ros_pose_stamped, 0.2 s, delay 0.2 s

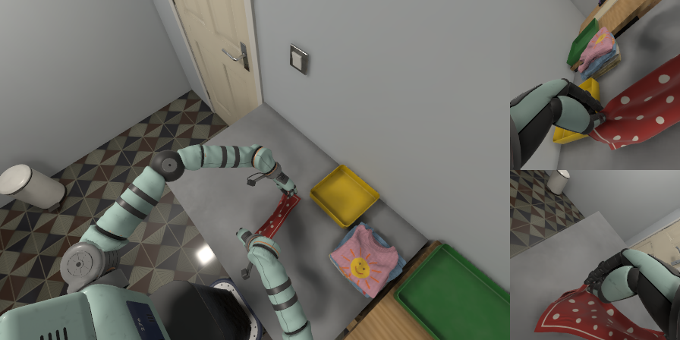R 409 88 125, 0 1 -100, -2 100 1, 0, tips 10 41 101, 19 44 104, 2 49 106. L 636 133 126, 3 -7 -100, -39 92 -8, 0, tips 15 -38 102, 19 -48 105, 4 -45 104. Base. Camera 394 -127 983, 22 43 -88, 78 -61 -11
right_pose: {position: {x: 0.4090, y: 0.0880, z: 0.1248}, orientation: {x: -0.011, y: 1.000, z: 0.005, w: 0.000}}
right_gripper: {position: 0.0000}
right_thumb: {thumb_x: 0.0096, thumb_y: 0.0411, thumb_z: 0.1012}
right_index: {index_x: 0.0186, index_y: 0.0437, index_z: 0.1039}
right_middle: {middle_x: 0.0024, middle_y: 0.0487, middle_z: 0.1059}
left_pose: {position: {x: 0.6362, y: 0.1335, z: 0.1260}, orientation: {x: -0.198, y: 0.979, z: -0.040, w: 0.010}}
left_gripper: {position: 0.0000}
left_thumb: {thumb_x: 0.0147, thumb_y: -0.0377, thumb_z: 0.1021}
left_index: {index_x: 0.0186, index_y: -0.0478, index_z: 0.1053}
left_middle: {middle_x: 0.0044, middle_y: -0.0448, middle_z: 0.1041}
base: {forward: 0.0000, left: 0.0000, turn_left: 0.000}

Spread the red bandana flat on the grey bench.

right_pose: {position: {x: 0.4028, y: 0.1200, z: 0.1103}, orientation: {x: -0.010, y: 1.000, z: -0.017, w: 0.000}}
right_thumb: {thumb_x: 0.0155, thumb_y: 0.0592, thumb_z: 0.0911}
right_index: {index_x: 0.0164, index_y: 0.0308, index_z: 0.0969}
right_middle: {middle_x: 0.0037, middle_y: 0.0376, middle_z: 0.1006}
left_pose: {position: {x: 0.6300, y: 0.1652, z: 0.1121}, orientation: {x: -0.198, y: 0.977, z: -0.071, w: 0.015}}
left_thumb: {thumb_x: 0.0157, thumb_y: -0.0573, thumb_z: 0.0919}
left_index: {index_x: 0.0165, index_y: -0.0297, index_z: 0.0967}
left_middle: {middle_x: 0.0043, middle_y: -0.0381, middle_z: 0.1006}
base: {forward: 0.0000, left: 0.0001, turn_left: 0.000}
